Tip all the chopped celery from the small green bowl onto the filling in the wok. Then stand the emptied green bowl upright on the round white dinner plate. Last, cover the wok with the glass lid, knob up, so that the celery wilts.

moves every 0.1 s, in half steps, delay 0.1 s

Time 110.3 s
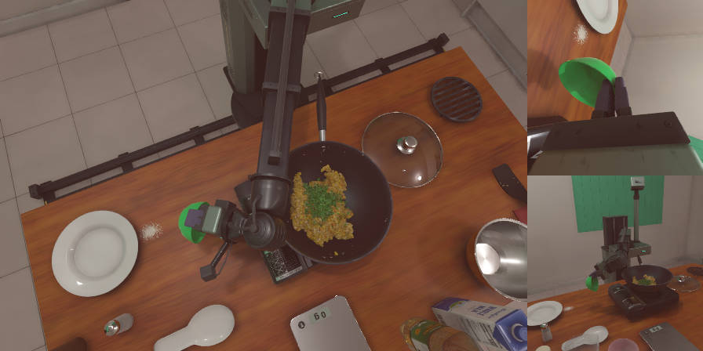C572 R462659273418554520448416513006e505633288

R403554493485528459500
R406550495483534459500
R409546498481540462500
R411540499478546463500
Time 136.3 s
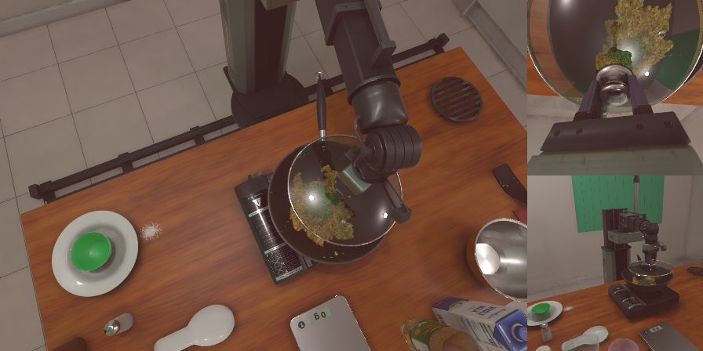C572 R551646291500600500425500434040e549597317

R475500483500500500500
R491500492
hold
hold
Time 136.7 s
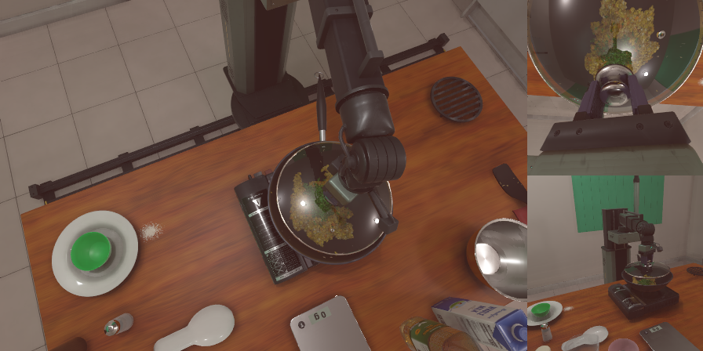C572 R546646288500600500425500434040e543597313

hold
R500504500e500508500
R498518501e498522501
R498536501e498534501
R500546500e500544500
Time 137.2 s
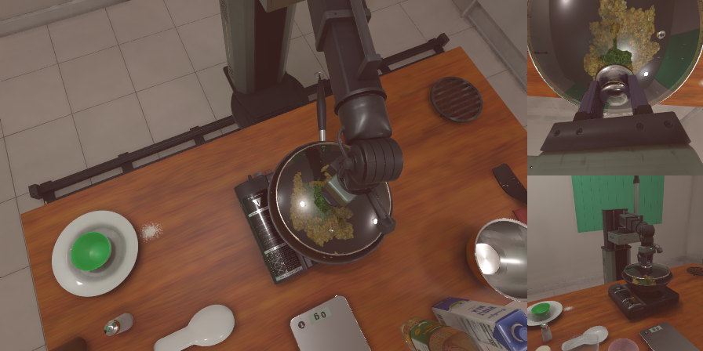C572 R546650288500600500425500434040e543601313

R500548500e500544500
R501542502e501544502
R501530502e501534502
Re500516500
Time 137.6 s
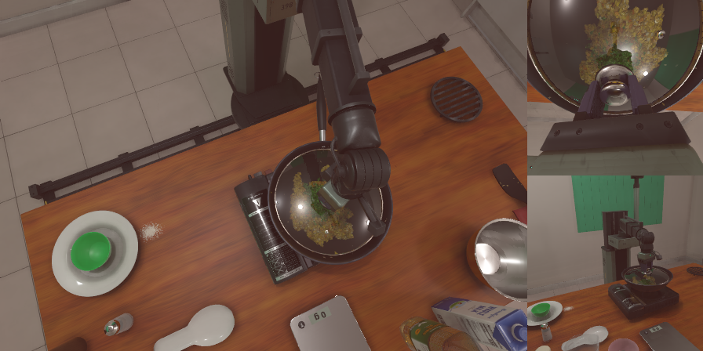C572 R546659288500600500425500434040e543610313

R500500500
hold
hold
hold
hold
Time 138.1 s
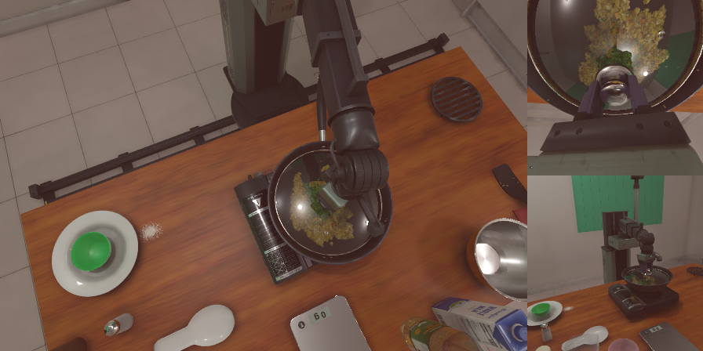C572 R546659288500600500425500434040e543610313

hold
hold
hold
R500502500500500500528
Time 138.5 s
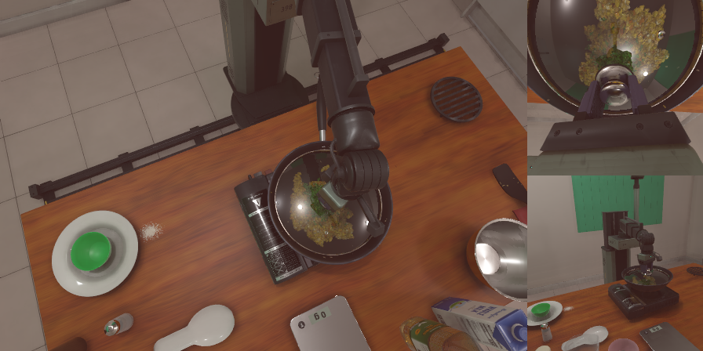C572 R546659288500600500425500434040e543610313

hold
hold
hold
hold
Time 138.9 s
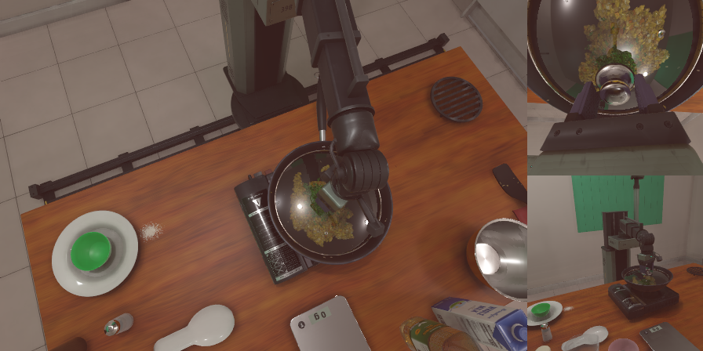C572 R546659288500600500425500434068e543610313

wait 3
R500498500
R500488500e499488503
R500472500e499472503
R498458501e499460503
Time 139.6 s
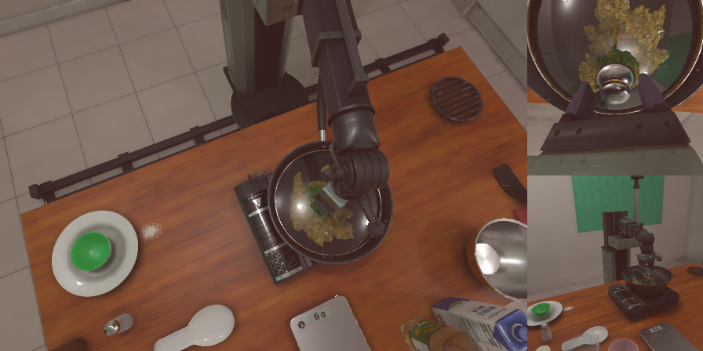C572 R546657288500600500425500434068e543607313

R498446501e499456503
R500442500e501456502
R500444500e501456502
R500444500e501456502
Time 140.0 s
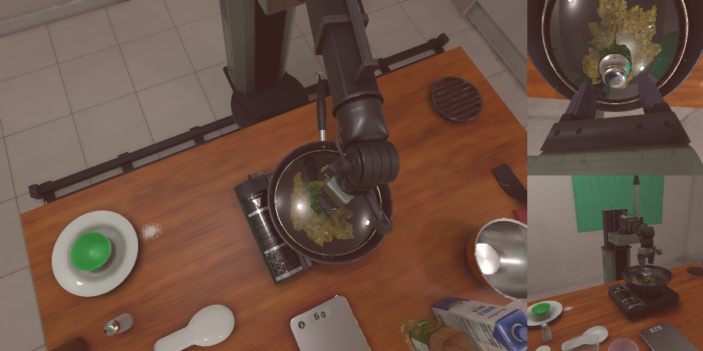C572 R546649288500600500425500434068e543600313

R500444500e501456502
R500448500e501456502
R500458500e501458502
R500476500e501476502
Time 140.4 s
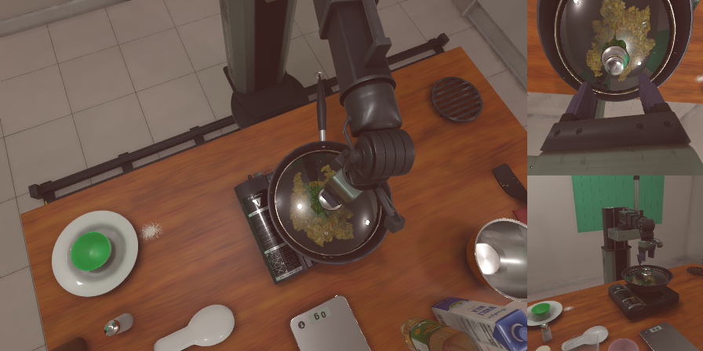C572 R546637288500600500425500434068e543588313

hold
hold
R500500500
hold
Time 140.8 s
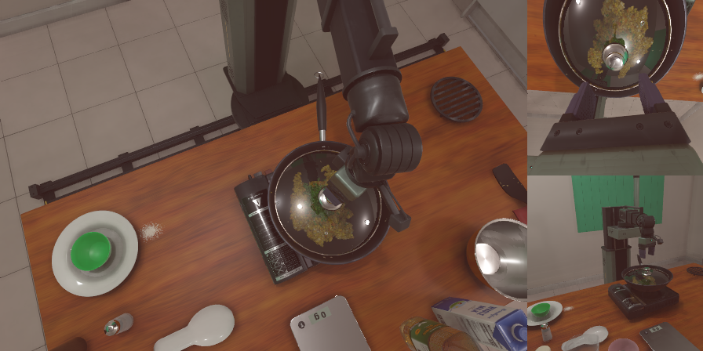C572 R546636288500600500425500434068e543587313

hold
hold
hold
hold
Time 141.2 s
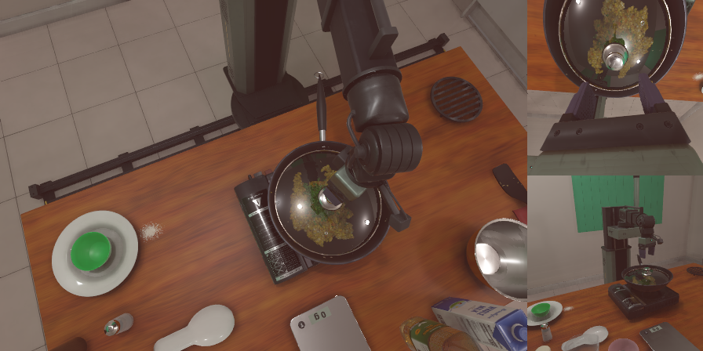C572 R546635288500600500425500434068e543587313

hold
hold
hold
hold
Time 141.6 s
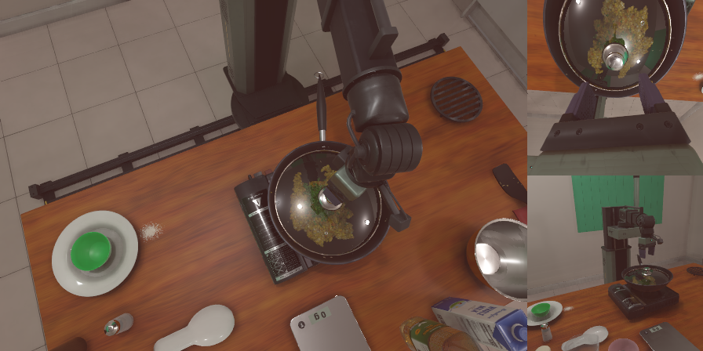C572 R546635288500600500425500434068e543587313

done
